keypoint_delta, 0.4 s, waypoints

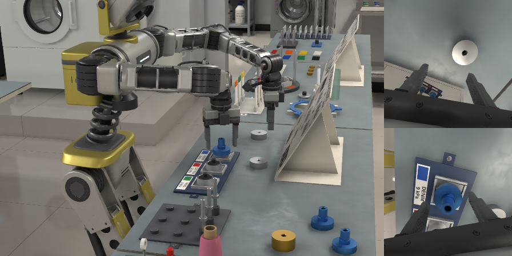R 78 692 1866, 0 100 0, 98 0 21, 76. L 254 680 2034, 0 100 0, 7 0 100, 76. Base. Camera 1567, -1 32 95, 100 2 0

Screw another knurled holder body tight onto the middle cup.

R525471443512502479506498499 L500500500 B500500500
